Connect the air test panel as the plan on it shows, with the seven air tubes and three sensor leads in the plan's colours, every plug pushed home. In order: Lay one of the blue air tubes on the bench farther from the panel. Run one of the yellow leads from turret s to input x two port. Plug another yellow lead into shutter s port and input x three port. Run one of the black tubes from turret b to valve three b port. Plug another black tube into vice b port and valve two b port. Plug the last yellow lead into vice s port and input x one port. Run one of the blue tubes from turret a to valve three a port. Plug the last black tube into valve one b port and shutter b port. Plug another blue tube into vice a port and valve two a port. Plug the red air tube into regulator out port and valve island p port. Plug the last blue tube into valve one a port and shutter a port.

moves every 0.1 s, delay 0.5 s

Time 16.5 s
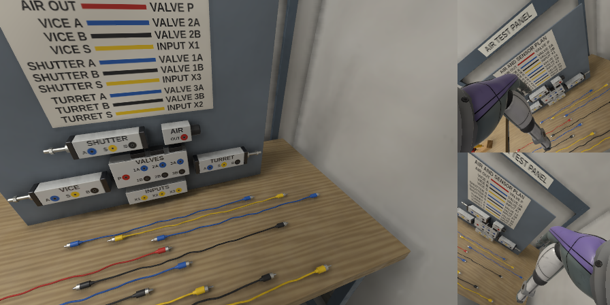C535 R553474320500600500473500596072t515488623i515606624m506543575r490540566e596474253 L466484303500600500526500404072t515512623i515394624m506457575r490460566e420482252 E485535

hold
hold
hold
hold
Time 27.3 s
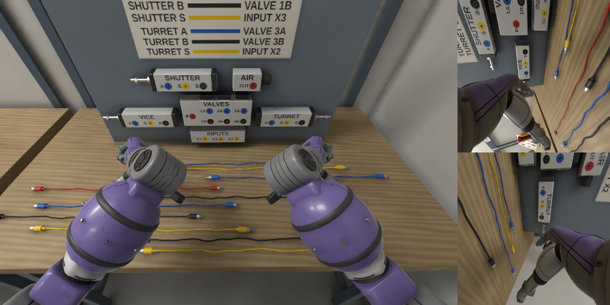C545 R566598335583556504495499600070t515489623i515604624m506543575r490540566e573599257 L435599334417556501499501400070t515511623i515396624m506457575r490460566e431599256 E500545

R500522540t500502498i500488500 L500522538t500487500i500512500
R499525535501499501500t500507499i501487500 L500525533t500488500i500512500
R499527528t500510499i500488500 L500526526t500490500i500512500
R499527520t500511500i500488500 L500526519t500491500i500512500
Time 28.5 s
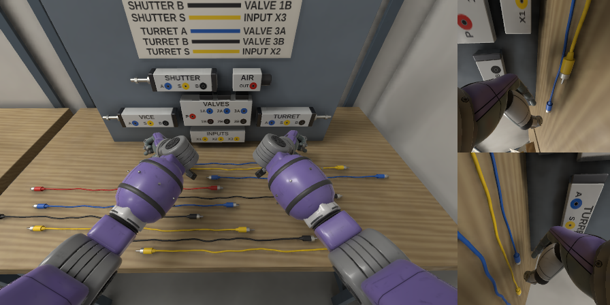C545 R566622369583556504495499600018t515521624i515566625m506543575r490540566e559590274 L435622365417556500500500400013t515474624i516434626m506457575r490460566e444591272 E500545

R500501500t501507498i501494498m500501500r500500499 L500501500m500500501r500500501
R500504500t500501500i500501500m500500501 L499504499t500502501r500500501
R499508499 L499507499
R499510499t499498501 L498510499
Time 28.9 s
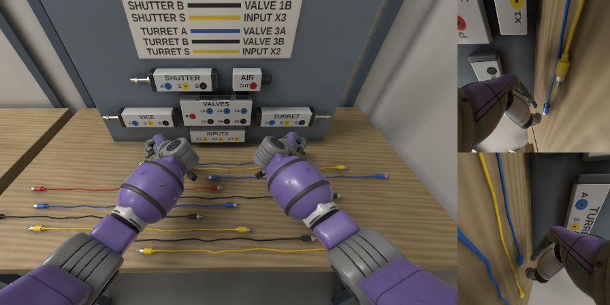C545 R565623369583556505495499600010t515527624i516560625m506543573r490540566e558590275 L435624366417556501499501400000t516465622i517445623m506456573r490460565e445591273 E500545

R499510500r500500501 L499511500
R500508501 L500510500
R500506502 L500508500
R500504502 L500505500
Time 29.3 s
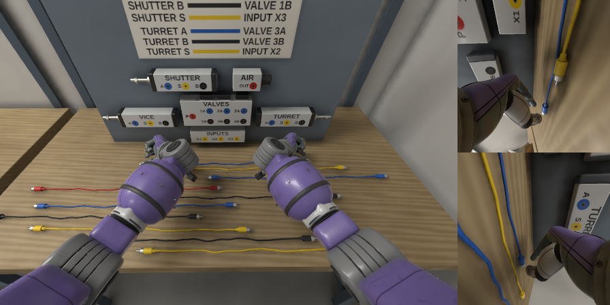C545 R565625369583556505495499600006t516531623i516561625m507544574r490540566e558590275 L435625366417556501499501400009t515470624i515437625m506456574r490460566e445591272 E500545

R499503503
R499501503
R500500503
R500501502 L500501500
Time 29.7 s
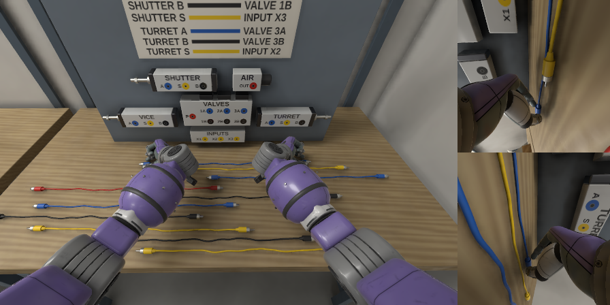C545 R565628369583556505495499600009t515529624i516563625m507543575r490540566e557590275 L434629366417556501499501400009t515471624i515436625m506456574r490460566e446592272 E500545

R500503501
hold
L500501500
hold
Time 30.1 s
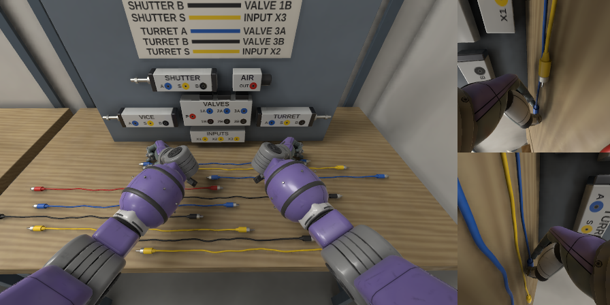C545 R565629370583556505495499600009t515529624i516563625m507543575r490540566e556590276 L434630366417556501499501400009t515471624i515436625m506456574r490460566e446592272 E500545

Ri499501500 Lt501500500
Rt501503500i500499500 Lt501497500i500501500
Rt501505500i500496500 Lt501495500i501504500
hold
Rt501505500i501495500 Lt501495500i501504500
Rt501504500i501495500 Lt500495500i500505500
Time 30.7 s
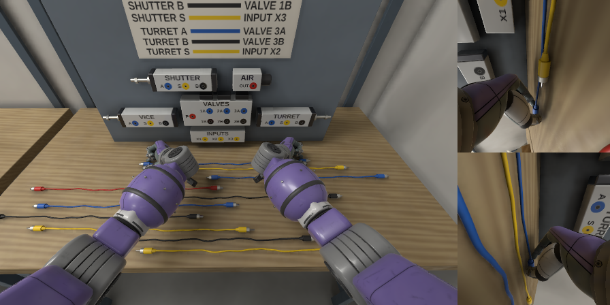C545 R565630371583556505495499600009t514529624i515563625m507543575r490540566e555589276 L434630366417556501499501400009t514470624i515436625m506456574r490460566e446592272 E500545

Rt501504500i501494500 Lt500495500i500506500
Rt501502499i501496499m500500499 Lt500499499i500502499
Rt501508497i501491496m500500498r500500498 Lt501494497i501507497m500500499r500500499
Rt501513495i502486494m500500497r500500497 Lt502488496i502513495m500500497r500500497
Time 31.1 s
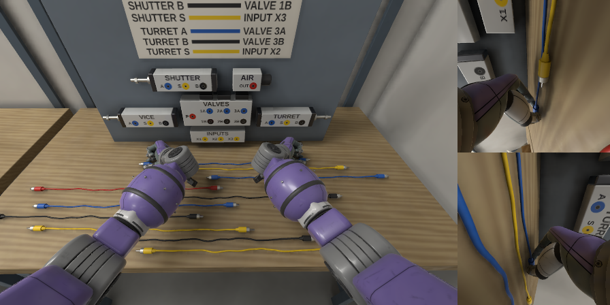C545 R565630371583556505495499600004t514533624i515561626m507543575r490540566e555589276 L434630366417556501499501400005t515467624i515438626m506456574r490460566e446592272 E500545

Rt502515495i503485494m500500497r500500497 Lt502485495i503516494
Rm500500497r500500497 Lm500500497r500500497
Rm500500497r500500497 Lm500500497r500500497
Rm500500497r500500497 Lm500500497
